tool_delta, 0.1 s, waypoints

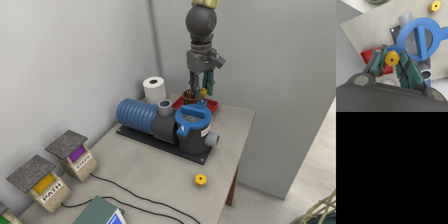R 77 386 595, 0 100 0, -91 0 -42, 33. Base. Camera 596, -7 62 78, 99 11 0

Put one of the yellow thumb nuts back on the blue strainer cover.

R500499500500500466497 B500500500
